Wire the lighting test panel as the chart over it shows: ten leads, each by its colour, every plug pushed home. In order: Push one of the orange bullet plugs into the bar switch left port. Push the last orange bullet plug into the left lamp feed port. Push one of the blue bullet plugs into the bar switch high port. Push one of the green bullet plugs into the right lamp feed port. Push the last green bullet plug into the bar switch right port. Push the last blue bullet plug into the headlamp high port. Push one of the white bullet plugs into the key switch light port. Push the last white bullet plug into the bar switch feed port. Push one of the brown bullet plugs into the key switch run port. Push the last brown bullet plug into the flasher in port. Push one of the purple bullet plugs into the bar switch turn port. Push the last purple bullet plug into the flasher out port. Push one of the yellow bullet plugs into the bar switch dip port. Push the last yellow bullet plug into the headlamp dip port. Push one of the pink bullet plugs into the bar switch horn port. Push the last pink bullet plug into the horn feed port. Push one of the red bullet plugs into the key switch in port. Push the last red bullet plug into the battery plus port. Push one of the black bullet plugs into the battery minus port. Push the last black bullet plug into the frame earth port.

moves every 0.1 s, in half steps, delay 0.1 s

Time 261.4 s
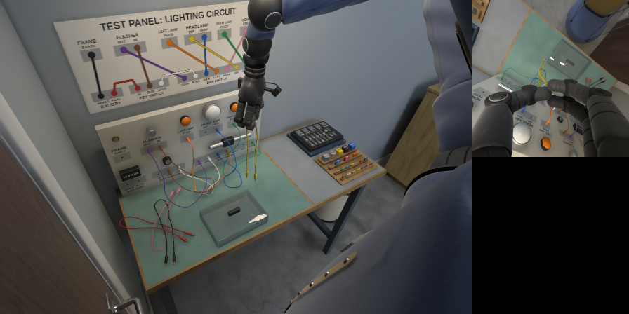C543 R516631436499600499452499412000t500490659i515504660m485505660e618514442

R592500562502484498500e592526488
R582502566502486498500
R568504568502488498500
R556506569502488498500
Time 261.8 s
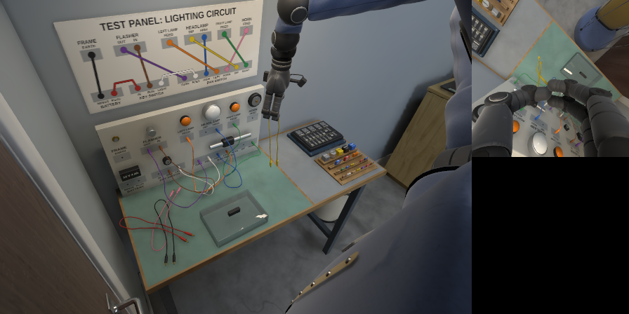C543 R538632453499600499464499407000t500490659i515504660m485505660e643521439

R550508569502490498500e536518493
R548508567502490498500e530514493
R548508567504490498500e530520495
R548508567504490498500e526520497
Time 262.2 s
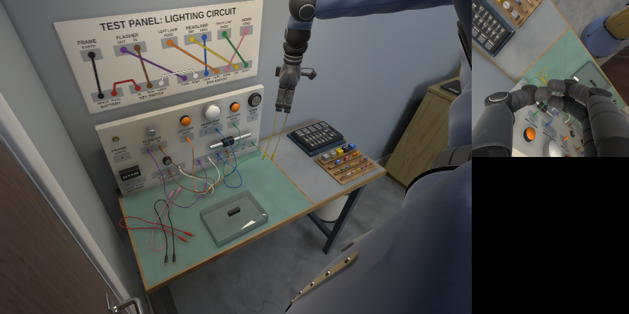C543 R550634469500600499472499404000t500490659i515504660m485505660e651525437

R550508567502490500500e524520497
R548508567502490500500e520518497
R546512561502492498500e514518500
R539516553502494498500e510518502
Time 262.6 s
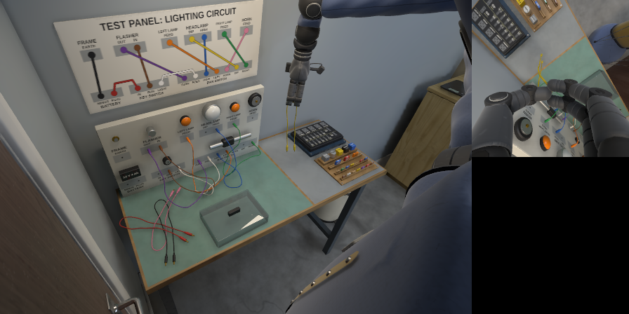C543 R560637482500600499479499402000t500490659i515504660m485505660e655528437

R531524543e506518504
R525530531502498500500e506518504
R519536524
R516540514
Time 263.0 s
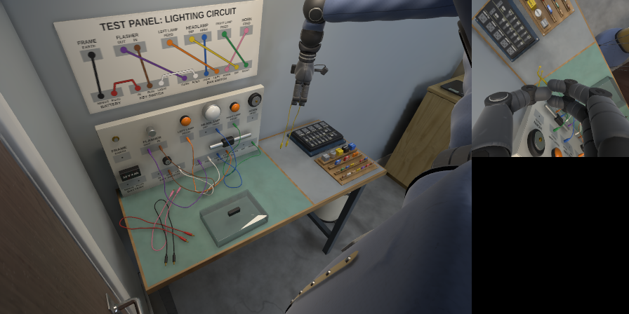C543 R567644492500600499481499402000t500490659i515504660m485505660e657531437

R510548498
R502558484
R497564472502500500500e506546510
R495566464e508552510
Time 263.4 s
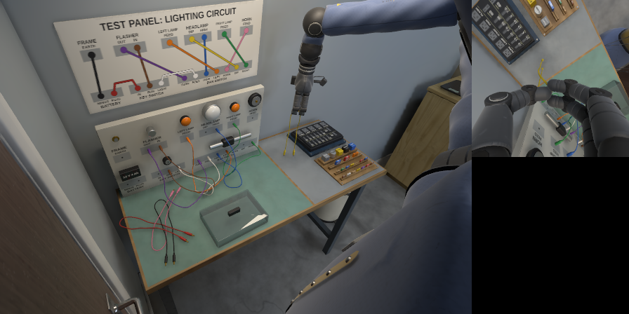C543 R568658490501600499481499402000t500490659i515504660m485505660e658540439

R491568456
R491568452
R489568444
R488570436e494528508
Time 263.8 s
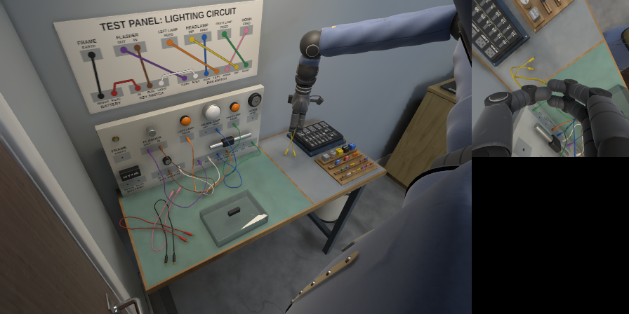C543 R566674480501600500481500402000t500490659i515504660m485505660e658548441

R486570434e494524508
R486568436
R488570434
R488568432
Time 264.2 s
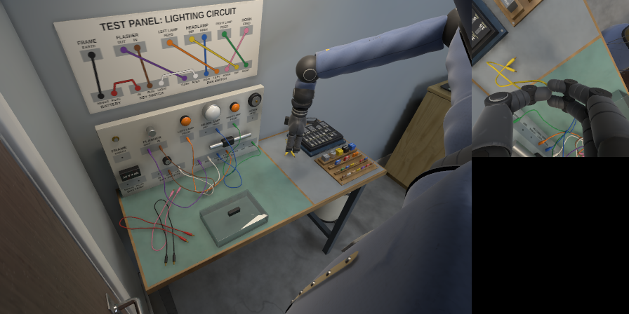C543 R563691466501600500481500402000t500490659i515504660m485505660e655553443

R488564432e480528513
R486564430e480526513
R486562426e478530513
R486560426e476534513
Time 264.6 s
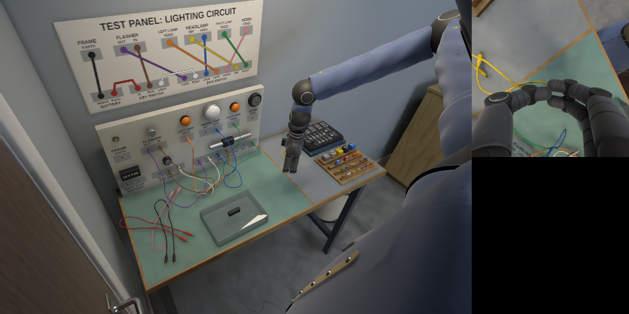C543 R561704453501600500481500402000t500490659i515504660m485505660e651557446

R486558426e468534515
R486560428e468540515
R488556438e486558508
R491548450e504570502
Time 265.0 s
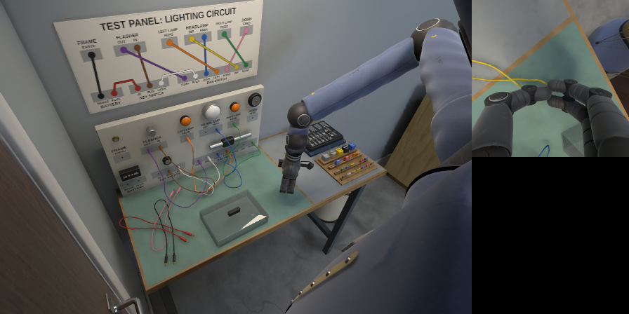C543 R557720436501600500482500402000t500490659i515504660m485505660e642568450

R497532468
R500518484
R498508492t500499498i500503499m500502499e514524496
R498500496t500487501i500516500m500515500e516518496
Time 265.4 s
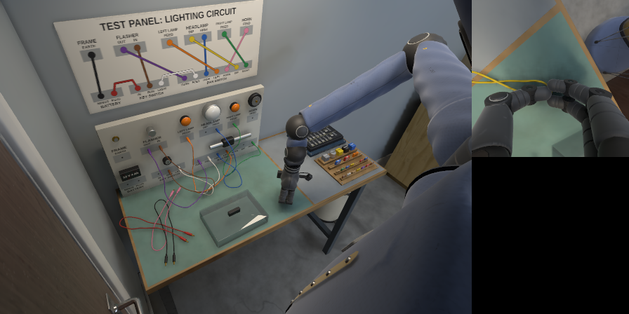C543 R557725432500600500482500402000t500490659i515504660m485505660e643576450

Rt500479501i500525500m500524500e508508496
Rt500480502i500522501m500522500
Rm500513500
hold
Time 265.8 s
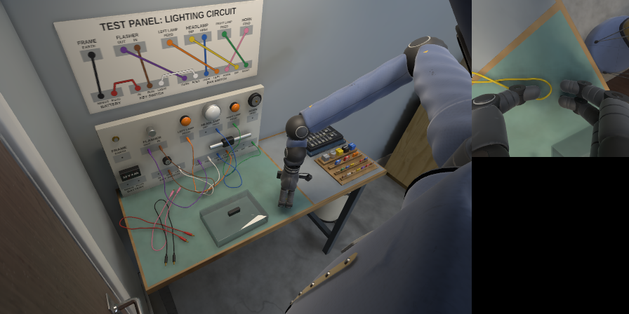C543 R557725432500600500482500402037t500469660i515528660m485529660e643576450

Rt500499500i500502500
Rt500500499
hold
hold
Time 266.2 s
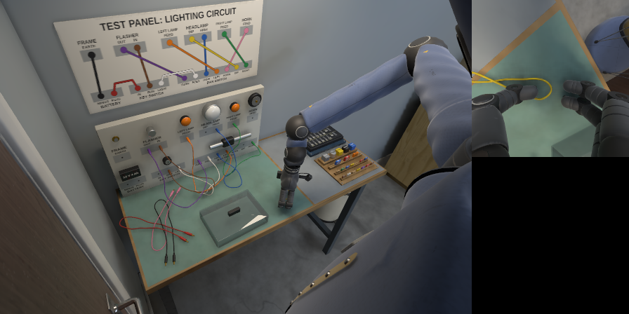C543 R557725432500600500482500402040t500468659i515530660m485530660e643576450

R500494498e508506496
R500490498e516512494
R500482496e518512492
R502474496e520504491
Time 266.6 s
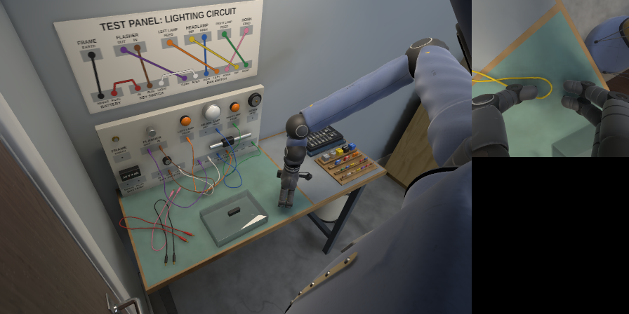C543 R557724432500600499482499402040t500468659i515530660m485530660e646578449

R500464498e520492493
R498458498
R498470498
R500490496
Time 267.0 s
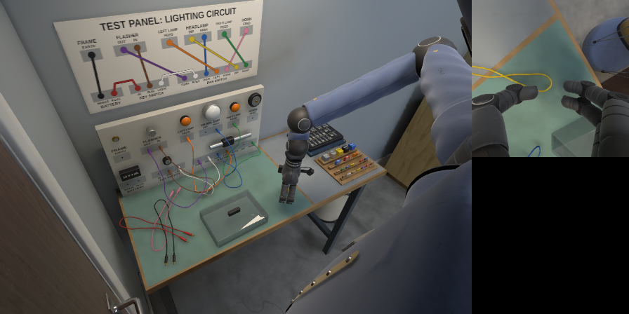C543 R557717432500600500482500402040t500468659i515530660m485530660e648576448

hold
hold
hold
hold
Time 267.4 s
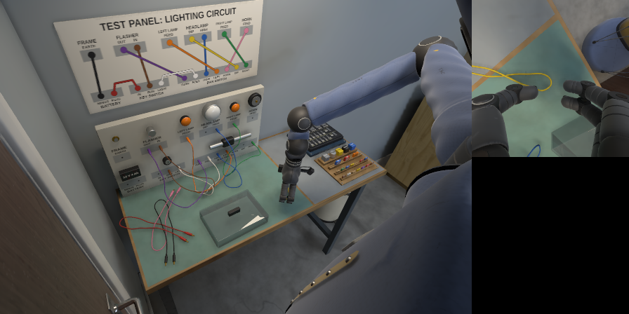C543 R557717432500600499482500402040t500468659i515530660m485530660e648576448

hold
hold
R502492514500510500500t500502500i500498500m500498500
R507486534500520500500t500511500i500490500m500490500
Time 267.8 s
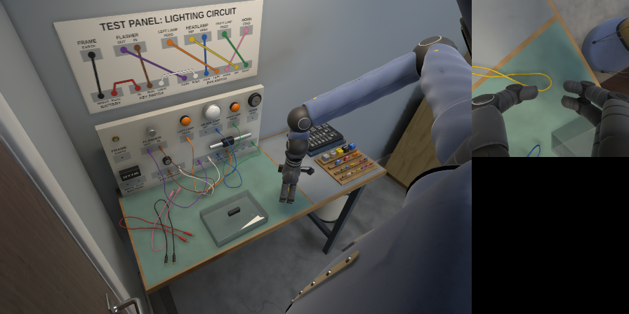C543 R557717432500600499481499402040t500468659i515530660m485530660e648576448

R514482562500534500500t500512500i500488500m500488500
R520482584500546500500t500501499i500499499m500499499
R525486597502554500500t500498500i500497500m500498500
R525490603502558500500t500500499i500496500m500496500e518494494
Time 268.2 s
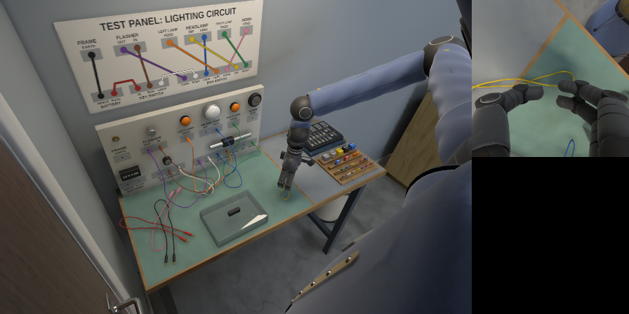C543 R561713451500600500448500415026t500475659i515523660m485523660e656575445

R527494605500560498500t500503500i500495500m500495500
R527496605500562500500t500505500
R525498605502560500500t500501500
R527500603502558498500t500502499i500498499m500498499
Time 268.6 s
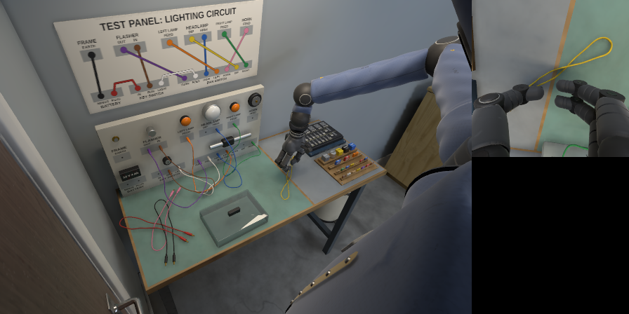C543 R566713472500600499418499443017t500479659i515518660m485518660e657574444

R521506600502554500500t500499500i500499500m500499500e478504511
R516514594502548500500t500502499i500498499m500498499e472510511
R510522572502536500500t500502501i500501501m500500501e470520513
R505530544502524500500t500502500i500499500m500499500e472518511
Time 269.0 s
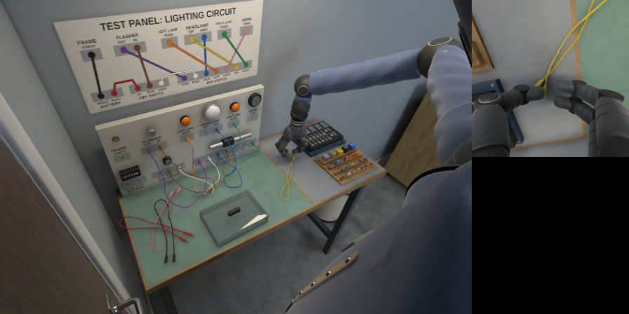C543 R571717496500600498402500482014t500480658i515517660m485517659e652577446

R503524520504512498500t500501501i500501501m500501501e480516507
R500514504e490514502
R500508496i500501500e492508502
Re494506502
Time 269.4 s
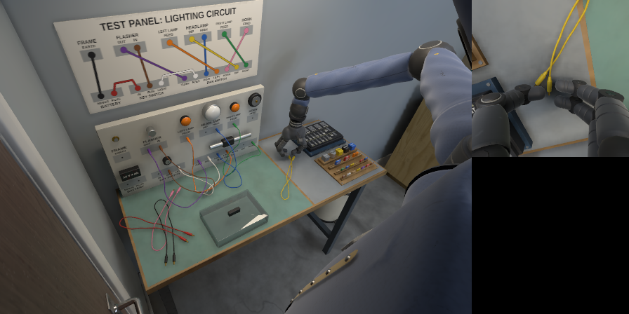C543 R572722499501600500401501487014t500481659i515517660m485517660e649579447

hold
hold
hold
hold
hold
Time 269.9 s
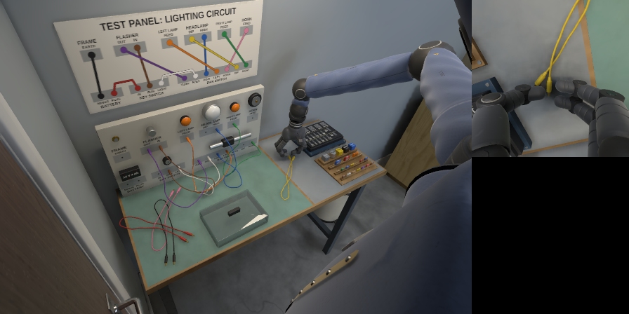C543 R572722499501600500401501487014t500481659i515518660m485518660e649579447

R500494496
hold
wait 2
R498502504500498500500
R496508510
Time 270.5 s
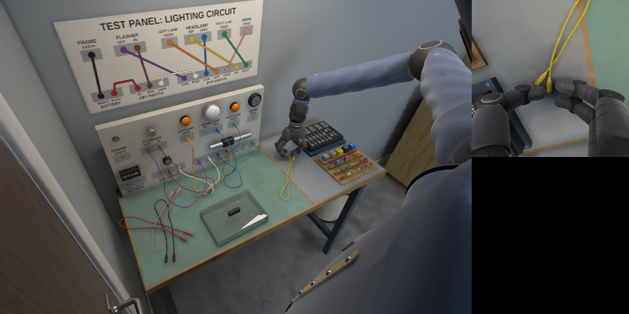C543 R572722499501600500401501487014t500481659i515518660m485518660e649579448

R496510512500498500500
R500510512500498500500
R500512504
R500514498
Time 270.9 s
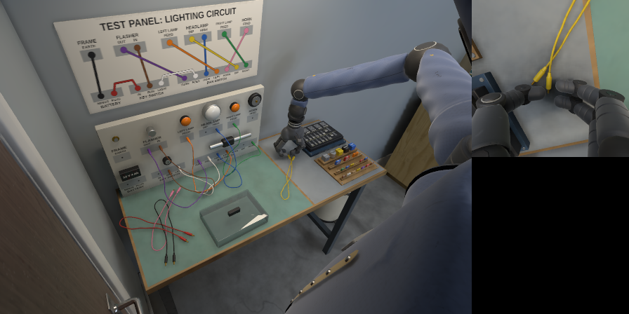C543 R571724502501600499401501485014t500481659i515518660m485518660e647580448

R502508488
R501502480
R503498474
R503496472
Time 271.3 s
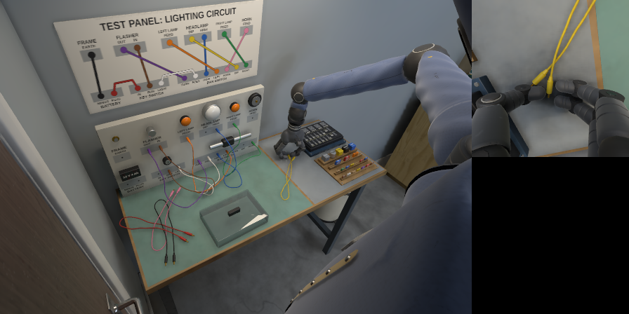C543 R571727500501600500401501485014t500481659i515518660m485518660e647581448

R503496474
R503498478
R502500486t500500499
R502502496
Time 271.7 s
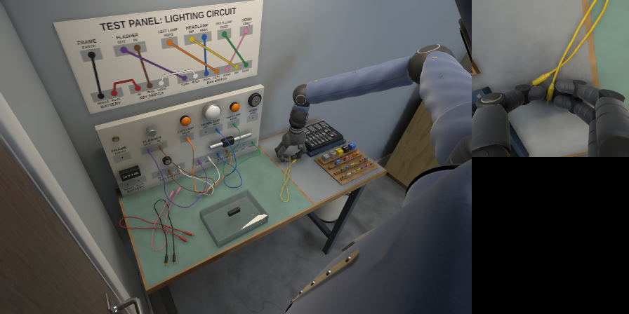C543 R572727495501600500401501485014t500481659i515518660m485518660e650581447

R502502500
R502504502
Rt500500501
hold
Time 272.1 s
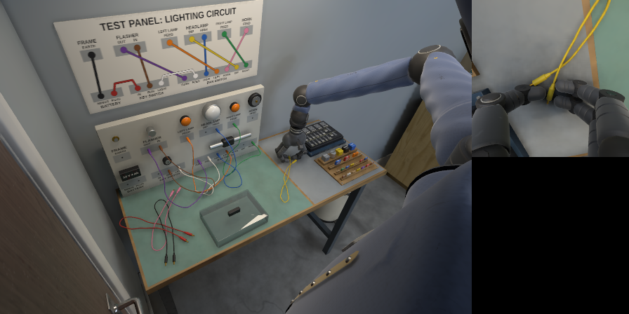C543 R572728495500600500401500485014t500481658i515517659m485517659e650582447

R502504498t500504501i500496501m500496501
hold
Rt500504501i500496501m500496501
Rt500503500i500495500m500495500
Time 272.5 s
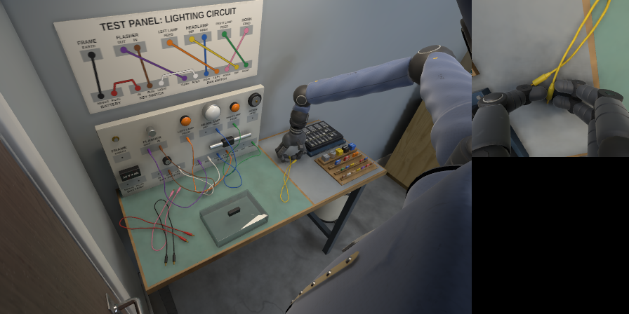C543 R572728495500600500401500485007t500484658i515515660m485514660e650582447

Rt500503500m500495500
Rt500498500i500501500m500499500
Rt500508495i500493496m500493496
Rt500517489i500486492m500486492
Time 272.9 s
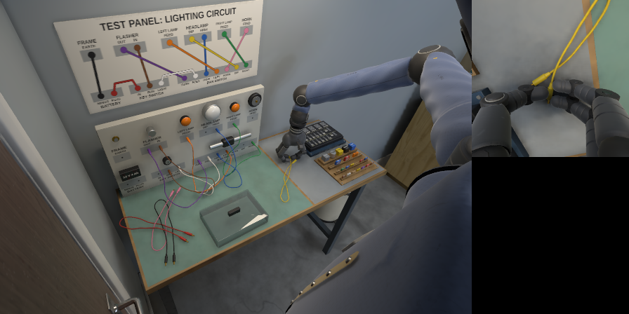C543 R572728495500600500401500485004t500485658i515513660m485512660e650582447

Rt500524483i500480488m500481488
Rt500522485i500481489
Rm500481489
Rt500520487i500483491m500483491
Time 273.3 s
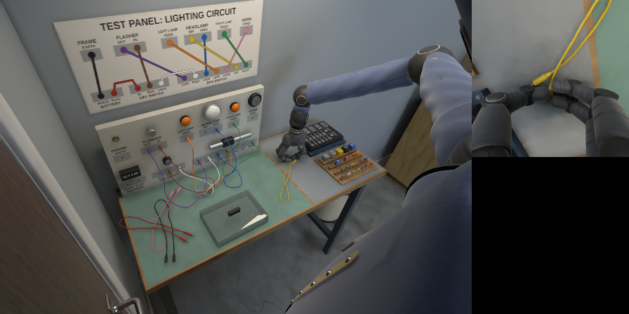C543 R572728495500600500401500485000t500488657i515511658m485510658e650582447

Rt500518488i500484492m500484492
Rt500516490i500486493m500485493
Rt500515491i500487494m500487494
Rt500513493i500489495m500488495
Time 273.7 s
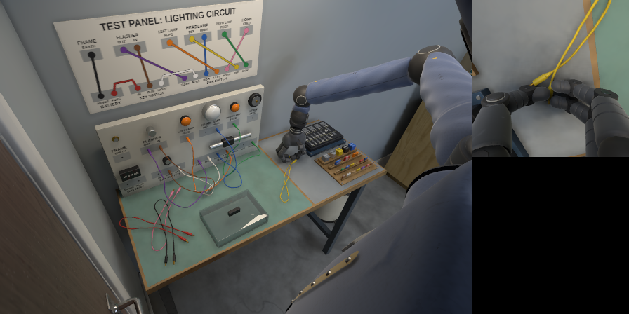C543 R572728495500600500401500485000t500488657i515511659m485510659e650582447

Rt500511494i500491496m500490496
Rt500509495i500492496m500492496
Rt500507497i500494498m500494498
Rt500504498i500496499m500496499
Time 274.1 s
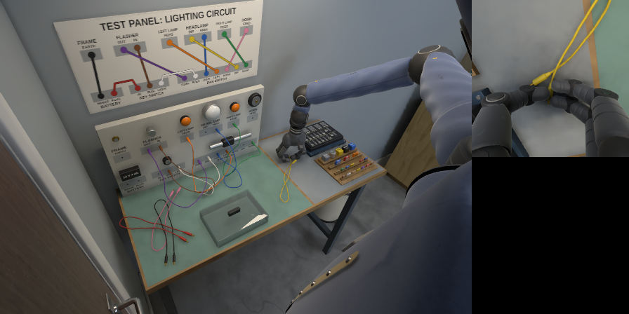C543 R572728495500600500401500485001t500488658i515511659m485510659e650582447

Ri500497499
R502500498t500501499i500500499m500500499
R502498498t500497500i500504500m500505500
R502496496t500494501i500506501m500507501
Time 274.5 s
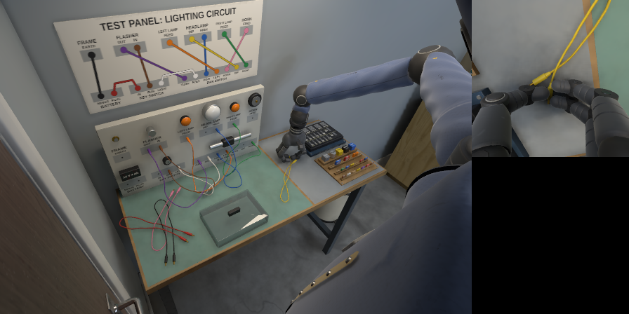C543 R572728495500600500401500485002t500487658i515511659m485511660e650582447

R502494494t500494501i500506501m500506501
R502494488i500505501e500498500
R502494482i500502500e504496498
R502494482e504500498
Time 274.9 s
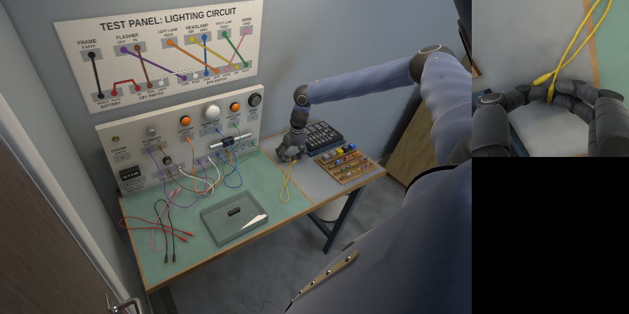C543 R573727494501600500401501485014t500481659i515518660m485517660e651581447

R502498484e500504500
R502502492e498504500
R500504498t500501500
R500504500
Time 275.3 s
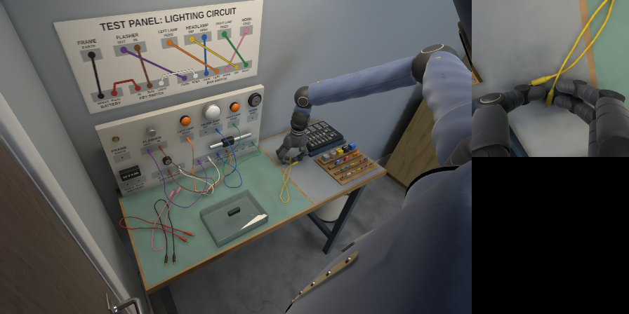C543 R573727492500600500401500485015t500480658i515518660m485518660e652581446

R500506500
Rt500501501i500499501m500499501
Rt500504501i500496501m500496501
hold
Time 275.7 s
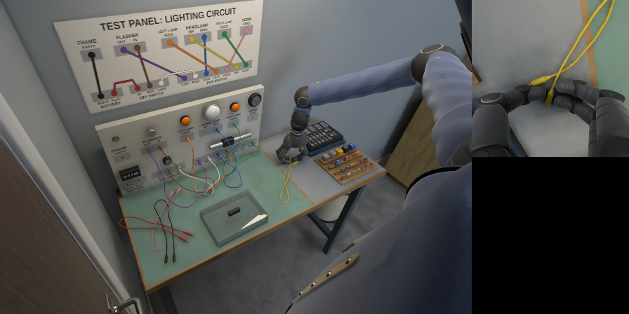C543 R573728492500600500401500485013t500482658i515517659m485517660e651581446

Rt500504501i500496501m500496501
Rt500503500i500496500m500496500
Rt500503500i500496500m500495500
Rt500498500i500495500m500501500
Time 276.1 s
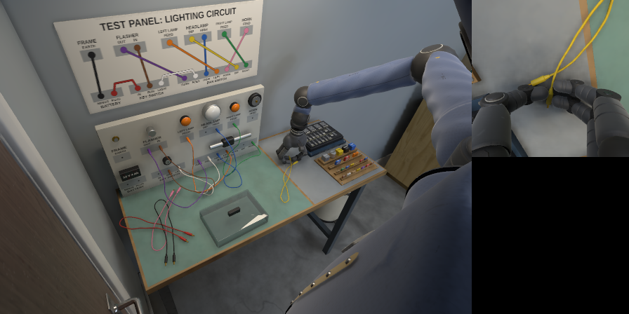C543 R573728492500600500401500485005t500486658i515514660m485513660e651581446

Rm500501500
Ri500495501
Ri500496501m500501501
Ri500496501
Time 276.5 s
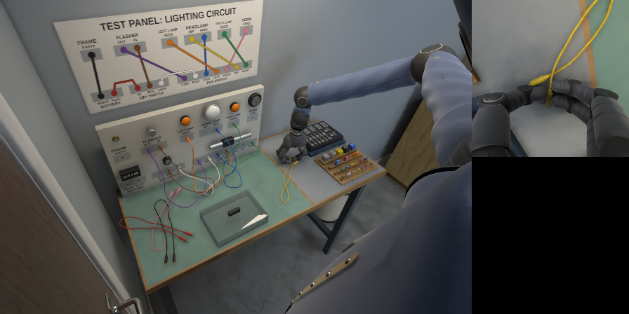C543 R573728492500600500401500485004t500484658i515510659m485513659e651581446

Ri500496501
Ri500496501
Ri500495501
hold
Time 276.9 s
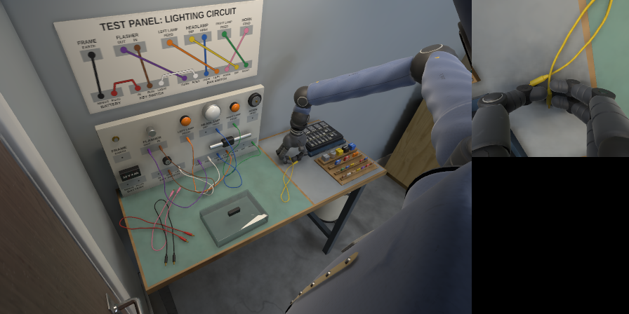C543 R573728492500600499401500485004t500484658i515507660m485513659e651581446

Rt500503499i500498499m500498499
Rt500504499
Rt500505499i500498499m500497499
hold
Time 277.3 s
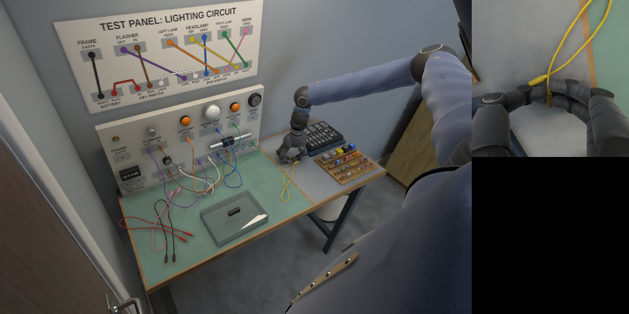C543 R573728492500600499401500485003t500484658i515506659m485513659e651581446

hold
R502500496t500505498i500496499m500496499
R502492496
R498472492502498498500t500506497i500495498m500495498
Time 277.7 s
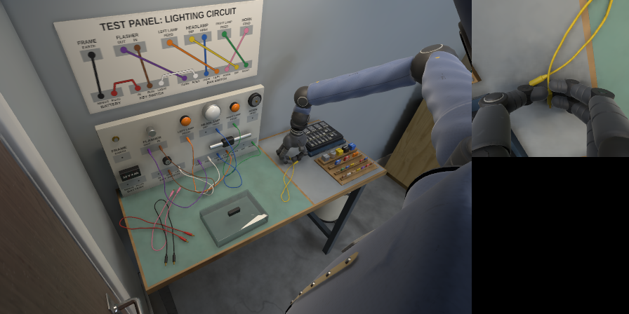C543 R573728492500600500401500485002t500485658i515507660m485513660e651581446

R490448484506494496500
R471434463514488492500t500503499i500497499m500497499
R451430445522482485500e472470513
R430436434527478479500e435470528
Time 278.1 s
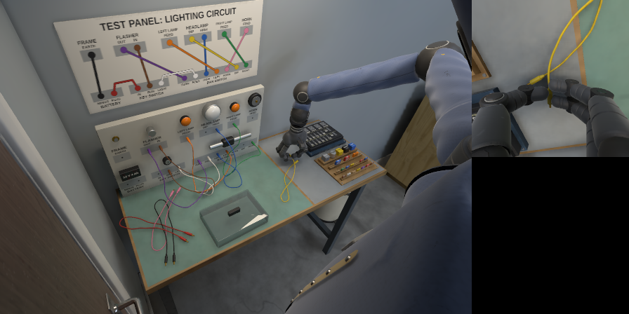C543 R569717487505600507402506479002t500485658i515506660m485513660e651575447

R416446432533474477500e403476535
R406452442535474479500e381482537
R405456456536476483500e367486535
R401460481534480487500e357486530
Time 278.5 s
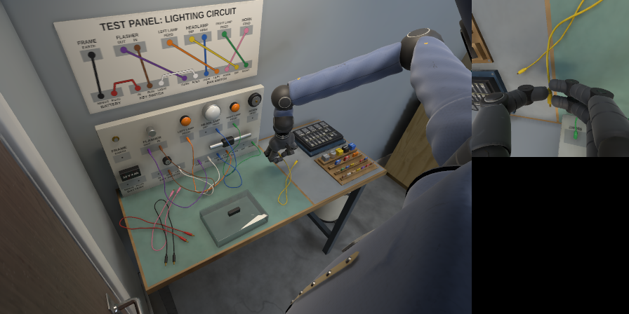C543 R551705476515593534410528465002t500485658i515506661m485513660e627570454

R400466503532484489500e356486520
R409486528524488493500e366476511
R423508548516492496500e396488505
R443526555510496498500e434514502
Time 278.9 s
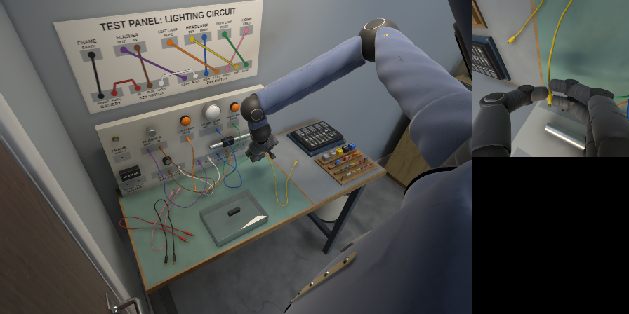C543 R532700478516583553416540462002t500485658i515506661m485513660e604566457

R463544553e472546503
R477548543e492552502
R487544528
R490532514
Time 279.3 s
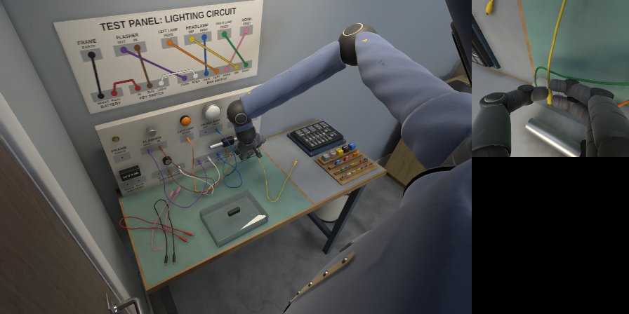C543 R522708490517581556418543463002t500485658i515506661m485513660e593572457

R494520506
R496510502
hold
hold
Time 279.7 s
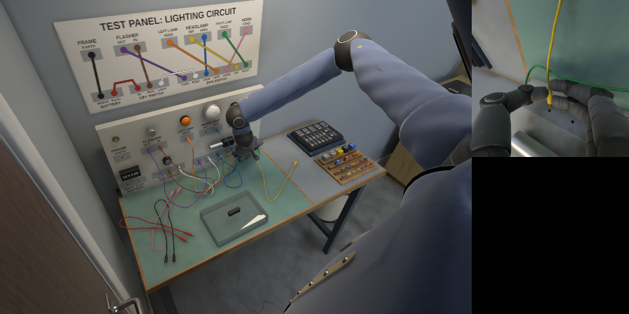C543 R520714493516581557418543463002t500485658i515506661m485513660e591576457

hold
hold
R496490504
R492486510
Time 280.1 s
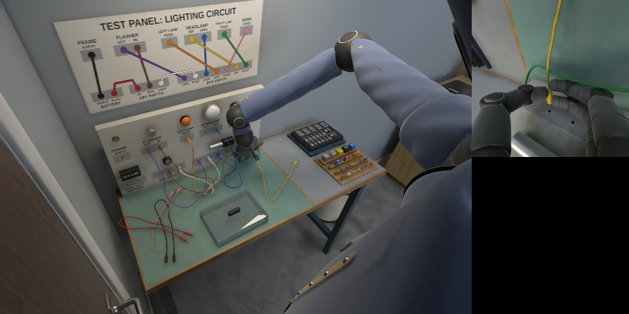C543 R521714493516581557418542462002t500485658i515506661m485513660e592576457

R494490508
R496498506
R496500506
R496498504
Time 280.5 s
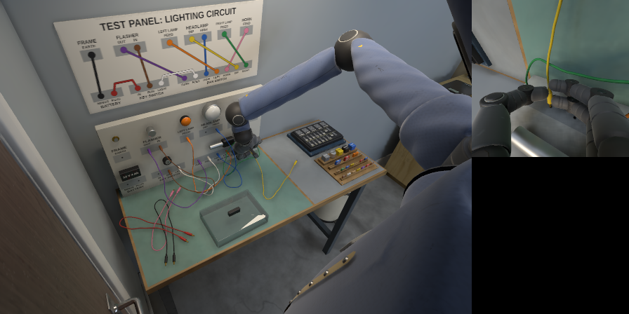C543 R519713496516581557418542462002t500485658i515506661m485513660e591576457

R496496504
R496496504
Ri500497498
hold
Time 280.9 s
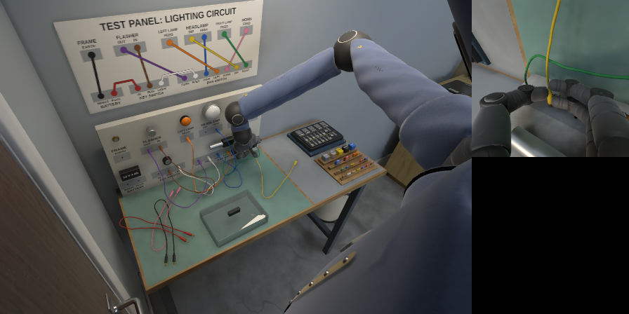C543 R519714497516581557418542462002t500485658i515506661m485513660e591576457

hold
R496494500504498502500
R496492498508496504500
R494488498510494506500m500496499
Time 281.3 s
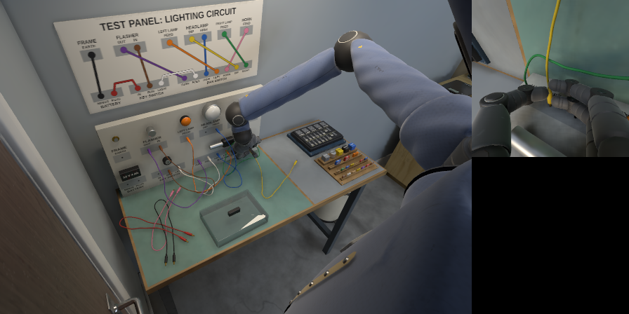C543 R519713497514580559418542462001t500485658i515506661m485513660e591576457

R492486498512494506500t500504498i500496498m500496498
R490486498514496506500
R490486500514498506500
R488490504510502506500
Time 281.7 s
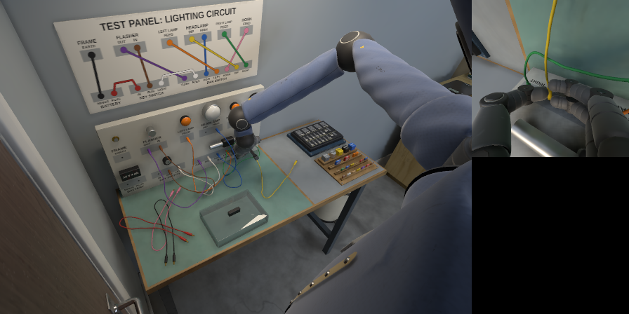C543 R517711497509574567417543464000t500485659i515505659m485510659e593576457

R486494510504506504500e482500498
R484494514504508502500e474502501
R482494514504506502500t500506497m500499499
R484494512
